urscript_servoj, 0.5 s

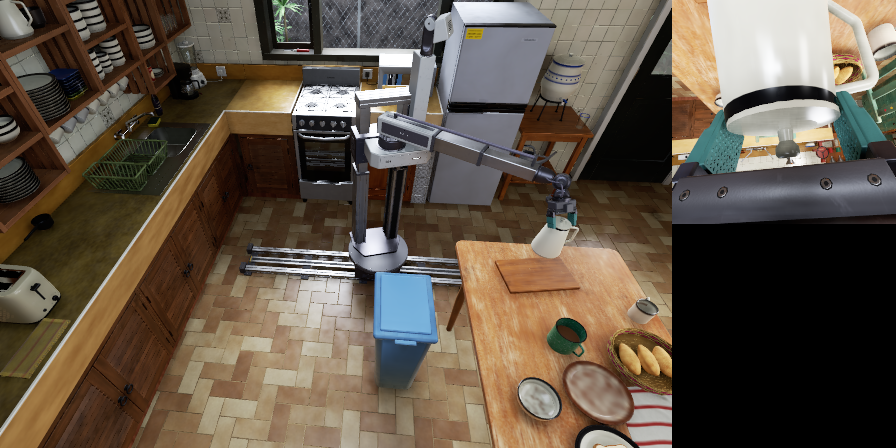R joints -42 215 215 -23 -66 47, 767 556 201, 54 1 -84, 0 100 1, 86. Torso joints 786. Base. Camera 1700 -590 1297, -71 12 -69, 18 98 -2
servoj([-0.7320, 0.215, 0.215, -0.4034, -1.1514, 0.8191])
rq_move(22)
set_torso([0.786])
set_base([0.000, 0.000, 0.0000])

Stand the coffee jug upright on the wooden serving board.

servoj([-0.7057, 0.219, 0.219, -0.4094, -1.1439, 0.8163])
rq_move(48)
set_torso([0.788])
set_base([0.000, 0.000, -0.0001])
